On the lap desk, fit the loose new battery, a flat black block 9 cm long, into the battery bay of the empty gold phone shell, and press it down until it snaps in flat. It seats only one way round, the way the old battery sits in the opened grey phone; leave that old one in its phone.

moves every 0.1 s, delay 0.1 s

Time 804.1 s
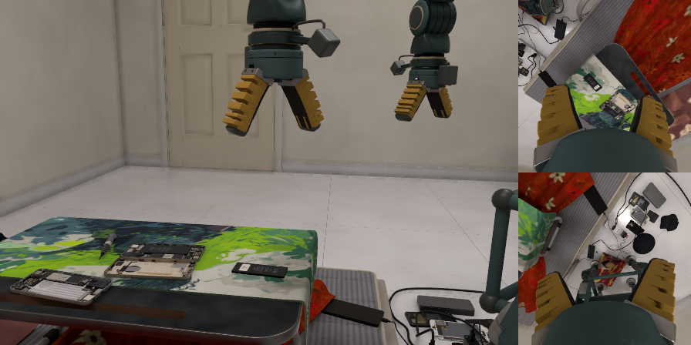C513 R584517476500600500582500557087e599389451 L505514395500600500411500454076e524382381

L496542522500519500500
L496543522500519500500
L496544522500519501500
L496543522500519501500
L497544523501520500500
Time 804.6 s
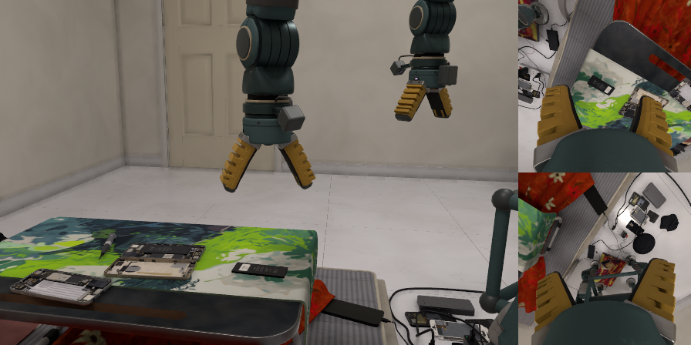C513 R584517476500600500582500557087e599389451 L503536406500600500401500486076e520404388

L496543521501519500500
L496544521500519501500
L496542521500517501500
L497539517500513500500
L498535512500508500500
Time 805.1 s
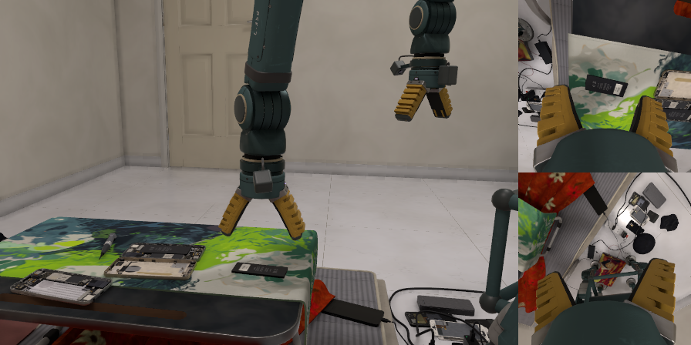C513 R584517476500600500582500557087e599389451 L502558417500600500402500518076e522429391

L499528509500504501500
L499519505
L499511502
hold
hold
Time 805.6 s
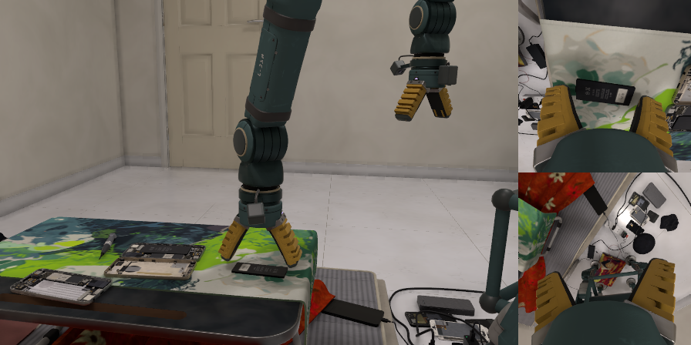C513 R584517476500600500582500557087e599389451 L501569420500600500403500523076e527445391

hold
L500500500
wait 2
L500501500
L500503500
L500505500
L499506501
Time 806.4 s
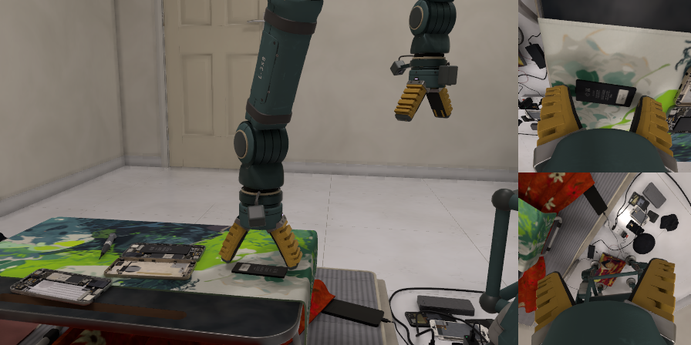C513 R584517476500600500582500557087e599389451 L501571420500600500403500523076e527447391

L499506501
L500506500500501500500
L500506500
L500506500
L500505500
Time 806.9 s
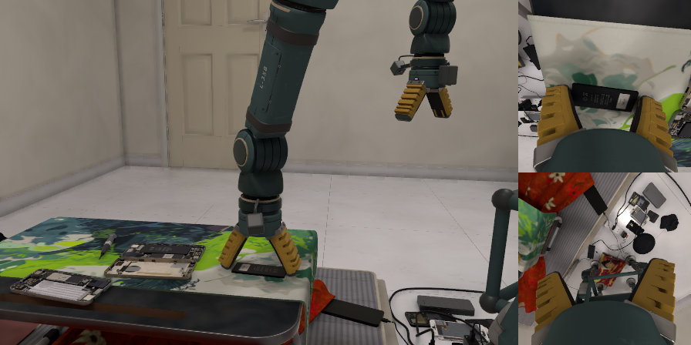C513 R584517476500600500582500557087e599389451 L501573420500600500403500524076e529450391

L500500500
hold
hold
hold
hold
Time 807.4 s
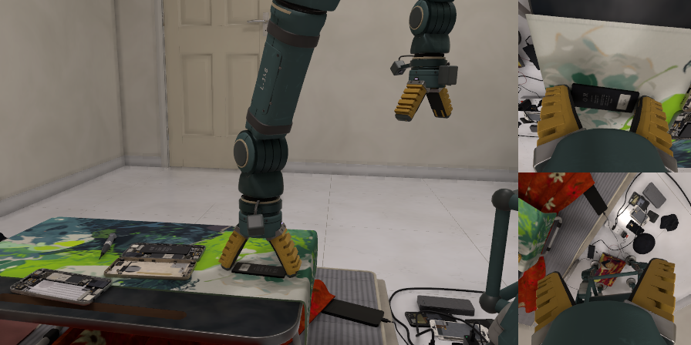C513 R584517476500600500582500557087e599389451 L501573420500600500403500524076e529450391

hold
L500499500
L500498500500500500495
hold
L500500500500500500496
hold
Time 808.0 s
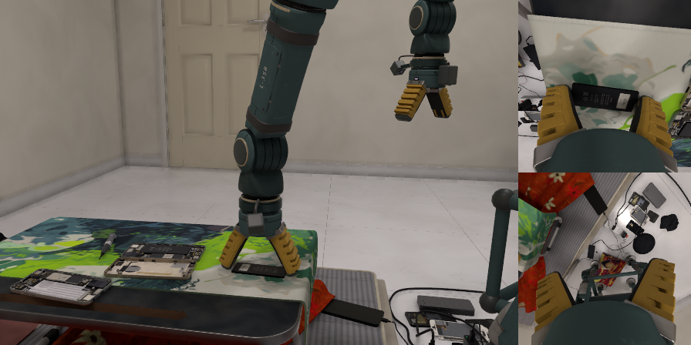C513 R584517476500600500582500557087e599389451 L501573420500600500403500524073e529450391

hold
L501500499500498500500
L503500499500496500500
L509500498500495500500
L515500498500496500500
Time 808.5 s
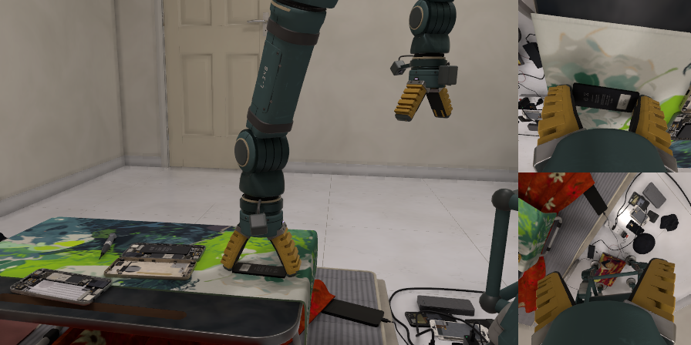C513 R584517476500600500582500557087e599389451 L502573420500600500402500520074e529449391

L520500497
L523500496
L524500496
L522500496
L518500497
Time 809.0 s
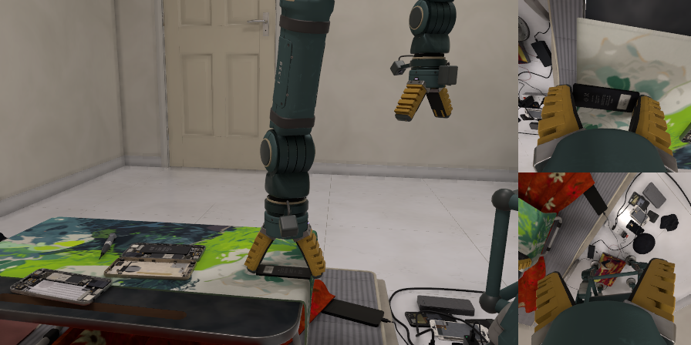C513 R584517476500600500582500557087e599389450 L512573418500600500402500517074e528444397

L514499497
L509496498
L505492499500501500500
L504489500500507503500
L503488500501514506500
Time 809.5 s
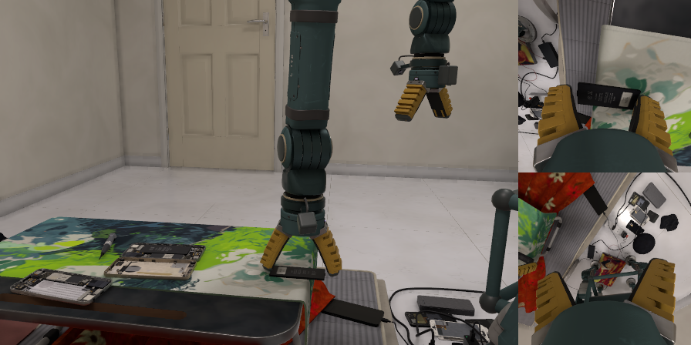C513 R584517476500600500582500557087e599389450 L518571417499600500402499519073e529440404

L504490500500522509500e535492563
L504494499499528512500e552506569
L504497499497534515500e570521570
L503498499495537517475e582533560
L503498500493539518500e579537542
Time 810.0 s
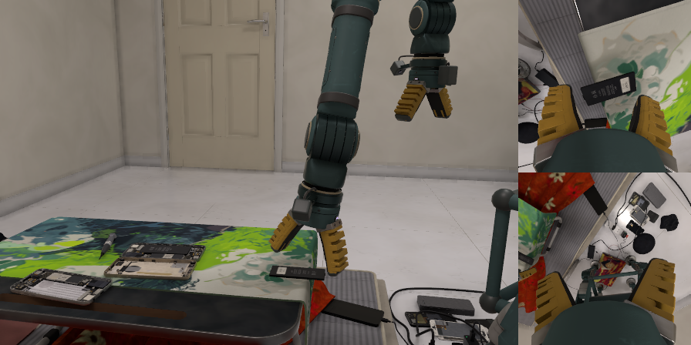C513 R584517476500600500582500557087e599389450 L520567416478597503427481565073e557443439

L503499500491538519500e568534525
L504502499490535518500e553530512
L505503498489531517500e539524505
L504503499488529516500e520513501
L504503499487527516500e506506499
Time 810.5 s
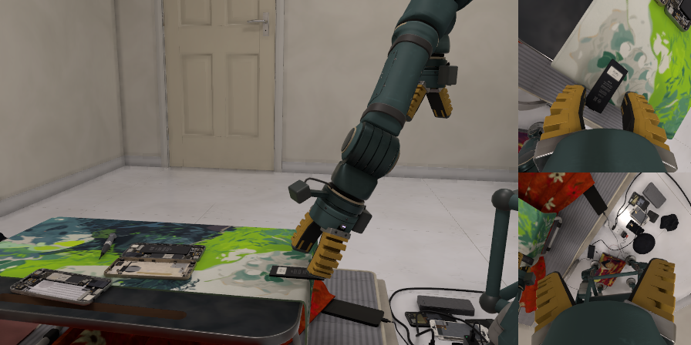C513 R584517476500600500582500557087e599389451 L521567417455589508478480596050e579455446

L504504498486526516500e499505497
L504503498488521513500e498504497
L502501499491514509500e497503497
L501501500495508505500
Le499500499
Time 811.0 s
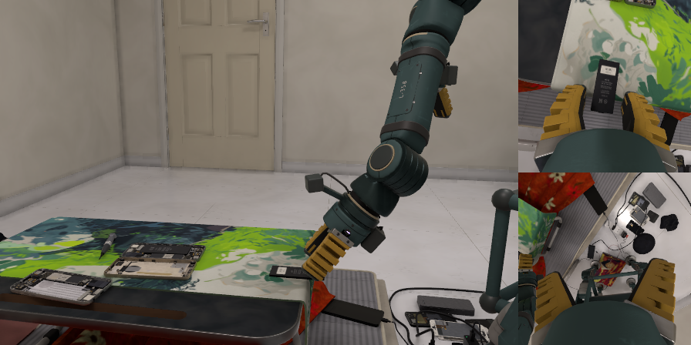C513 R584517476500600500582500557087e599389450 L523568416439579510517500599050e580457445

hold
hold
hold
L501503500
L500506500e495502497
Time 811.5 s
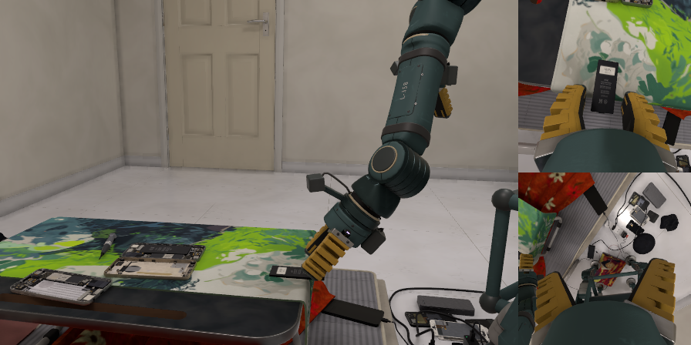C513 R584517476500600500582500557087e599389451 L523568416439579511517500599050e580457444

L500509500e491503494
L499510501e489503493
L500508500e491502494
L500505500e492501496
Le495499498
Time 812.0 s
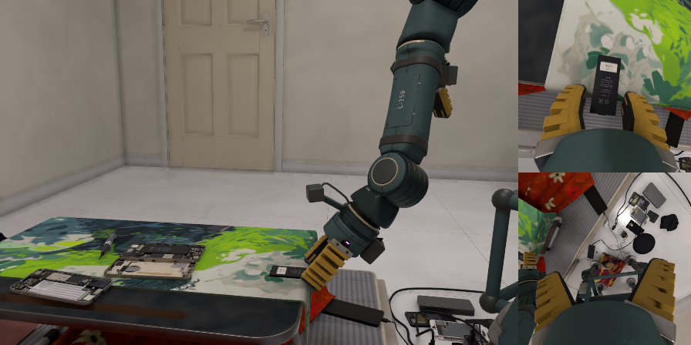C513 R584517476500600500582500557087e599389451 L523572416439579511517500599050e576459442

hold
hold
L500500500500501500460
L500500500500501500460
L500500500500500500460
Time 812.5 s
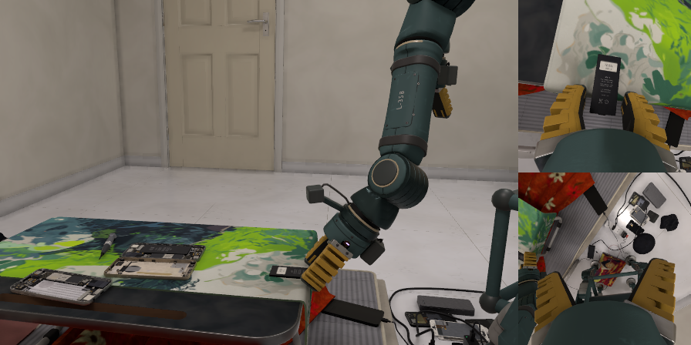C513 R584517476500600500582500557087e599389451 L523573416439579511518500598050e575459441

hold
hold
L500500500500500500461
hold
hold
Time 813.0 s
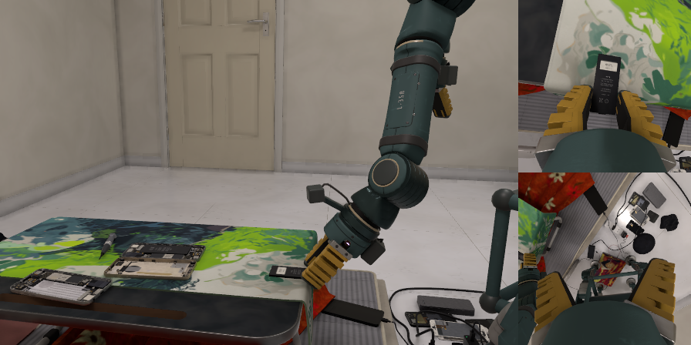C513 R584517476500600500582500557087e599389451 L523573416439579511517500598033e575459441

hold
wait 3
L500499500e496497500
L500496500e491493500
L498489500e485486501
L495483501e480480501
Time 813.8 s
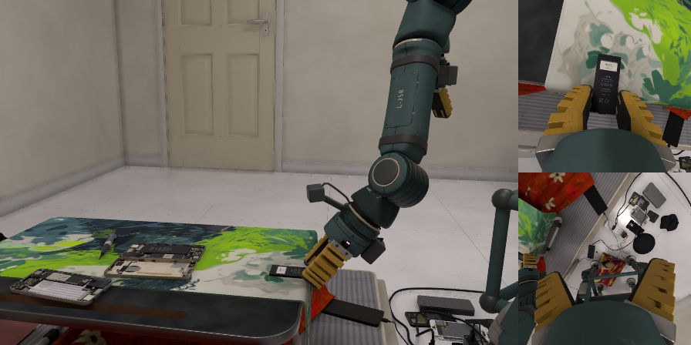C513 R584517476500600500582500557087e599389451 L523572416439579511517500598033e573457441

L485481502500499501500e474478498
L472483504500499502500
L458489505500498502500
L448493507501498503500
L444497507501497504500
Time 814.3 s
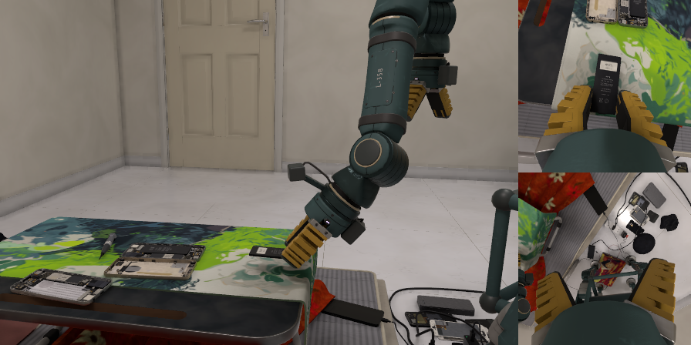C513 R584517476500600500582500557087e599389451 L512564418438577510516500599033e563449440

L443499508501497504500
L444500508500497503500e481509479
L448500507500498503500e483511478
L454500506500498503500e487513479
L465502505500499503500
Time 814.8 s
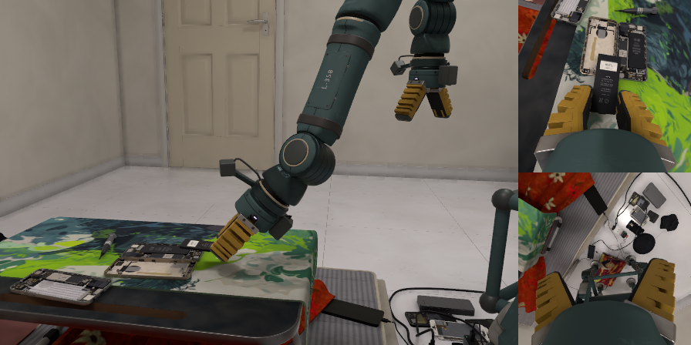C513 R584517476500600500582500557087e599389451 L483563422433574507511500599033e553452430

L472502504501499502500
L479503502501499501500
L481503502500499501500
L484503502500499502500
L488502502
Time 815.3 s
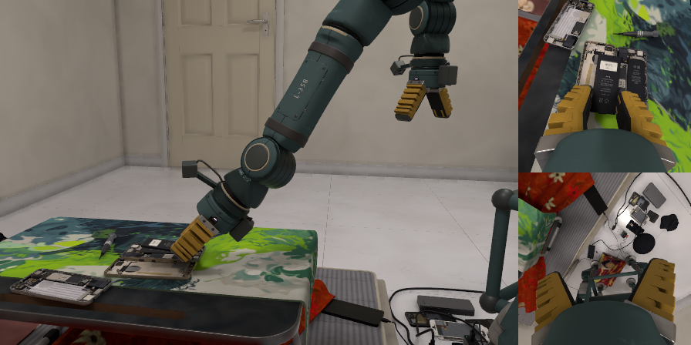C513 R584517476500600500582500557087e599389451 L469565423430572506509500600033e550459422

L492501501
hold
hold
hold
hold
L499500500
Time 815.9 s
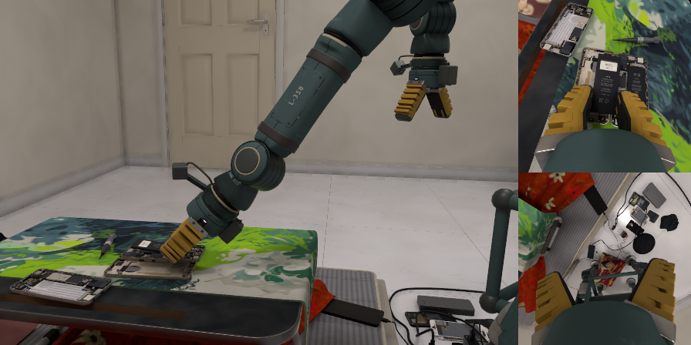C513 R584517476500600500582500557087e599389451 L466565424430571506508500600033e551463419

hold
hold
hold
L500500498500500497500
L498501495499500494500
L496502492499500489500
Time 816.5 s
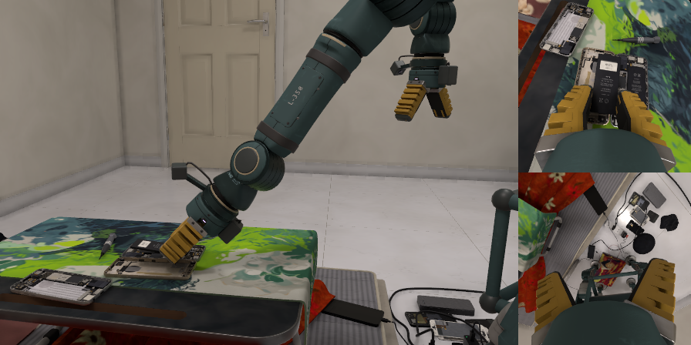C513 R584517476500600500582500557087e599389451 L466565424430572506508500600033e550463418

L495503490499500485500
L493502488499500484500
L493502488499500485500
L495503491500500490500
L496504494500500494500
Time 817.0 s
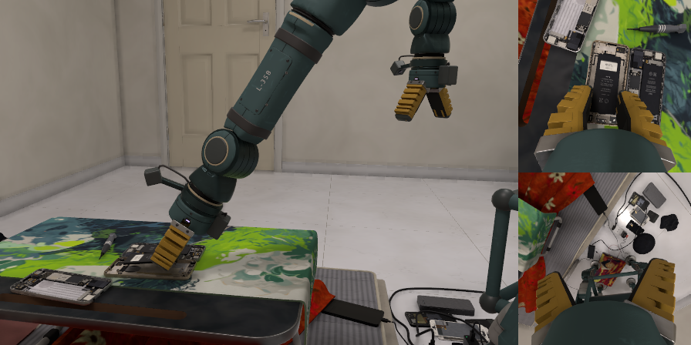C513 R584517476500600500582500557087e599389451 L463567418449586504508500600033e539458406

L498505497
L499505498
L501504500
L501503500500500500514
hold
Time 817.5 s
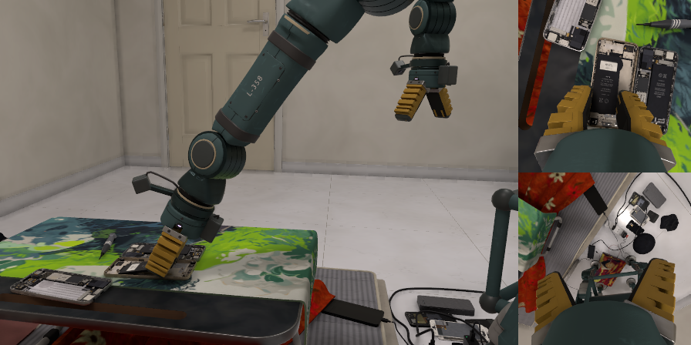C513 R584517476500600500582500557087e599389450 L462569417453588504508500600033e539462400

hold
hold
hold
hold
L500499500500500500460
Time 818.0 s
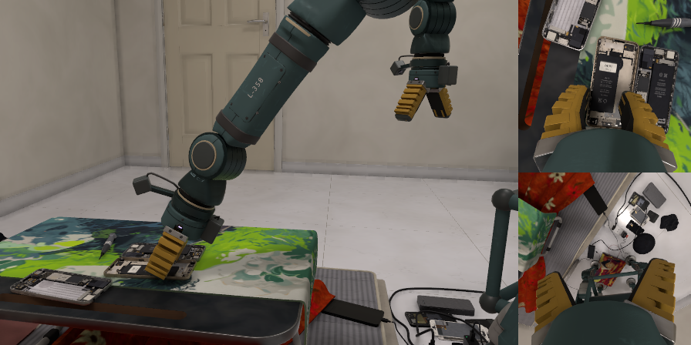C513 R584517476500600500582500557087e599389451 L462569417453588504508500600043e539463399

L499499500500500500460
L499498500500501502460
L499498500500503504500
L498497501501505508464
L497499501501507510500
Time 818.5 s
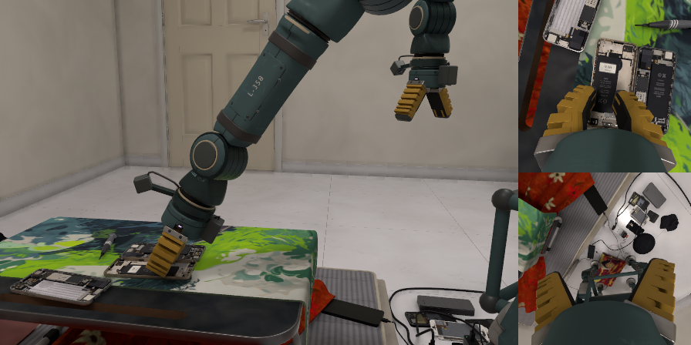C513 R584517476500600500582500557087e599389451 L461568417450587505511500599001e538461401

L496500502502508512500
L496501502502508512500
L497501501503508512500
L497501501503508511500
L498503500502506508500
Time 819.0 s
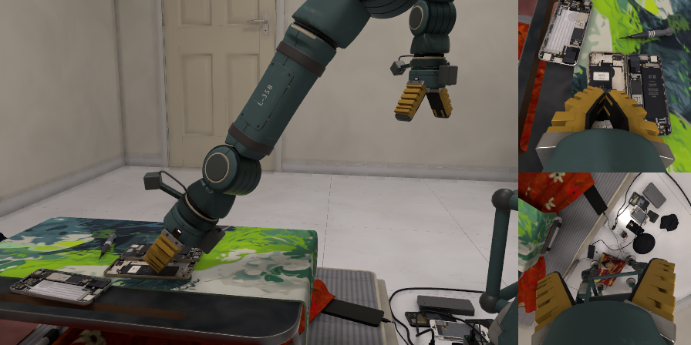C513 R584517476500600500582500557087e599389451 L460568418436576515523500597000e540463402

L498504500501503505500
L500505500501501503500
L501505500
L502507499
L502508499
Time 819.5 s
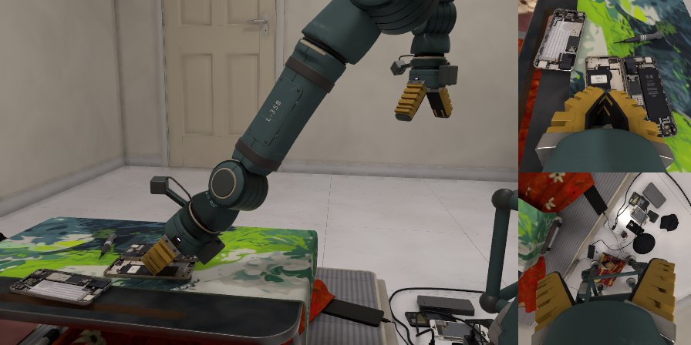C513 R584517476500600500582500557087e599389451 L459569418431569521529500596000e543468399

L502509499500500499500
L503510498
L503510498
L504511498
hold
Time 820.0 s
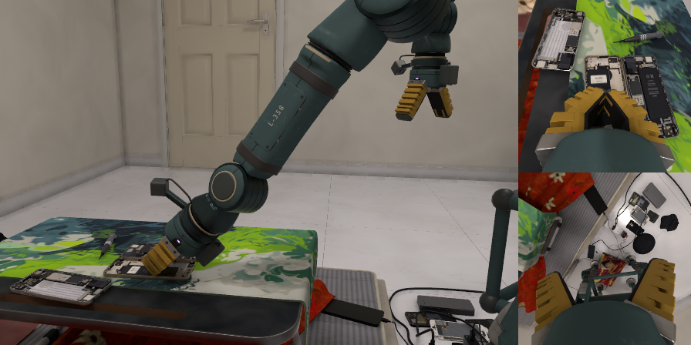C513 R584517476500600500582500557087e599389451 L459570418430569521529500596000e544471396

hold
hold
L503509498
L503506498
L502502498
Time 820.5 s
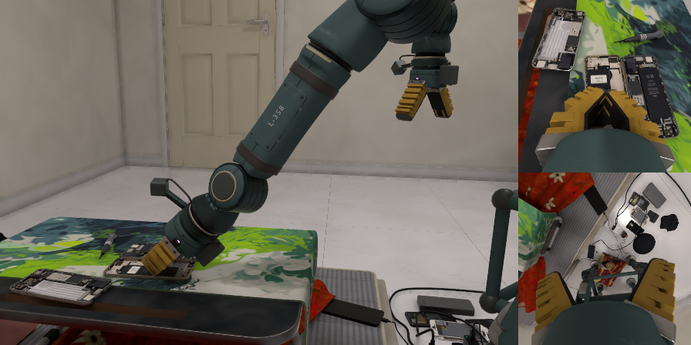C513 R584517476500600500582500557087e599389451 L459570418431569521529500596000e544471396

L502496499500500499540
L504488498500500500540
L509481497501500502540
L518477495502500504540e494465535
L527477493502500506540e500469536
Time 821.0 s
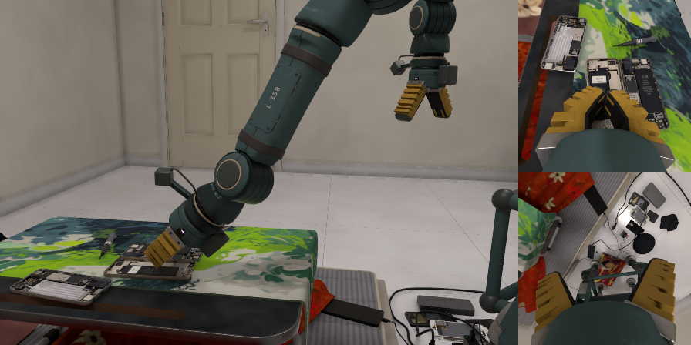C513 R584517476500600500582500557087e599389450 L463563416429567522529500596023e539457408

L531478491502499508540e504475532
L531480490502499508540
L524486492502500506540
L516490495501500504540
L508496498500500502531
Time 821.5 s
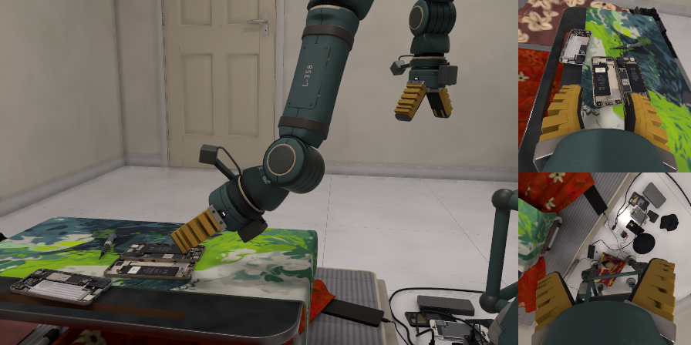C513 R584517476500600500582500557087e599389450 L476555413422558524529500596068e541449419

L503498500500500501500
hold
hold
hold
hold
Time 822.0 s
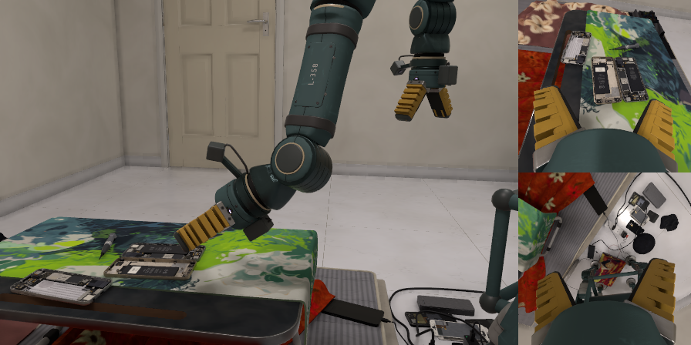C513 R584517476500600500582500557087e599389450 L477554412422557524529500596087e542448420

hold
hold
hold
hold
hold
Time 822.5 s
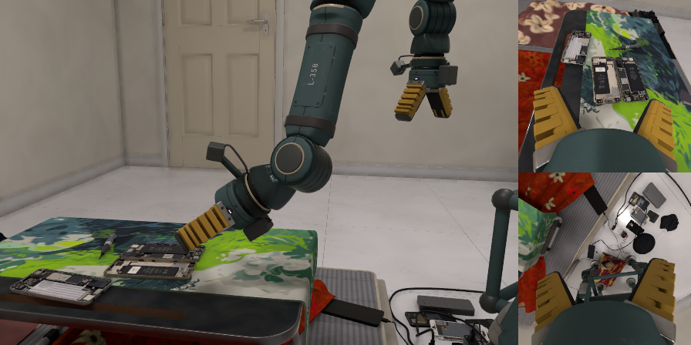C513 R584517476500600500582500557087e599389450 L477554412422557524529500596087e542448420

done
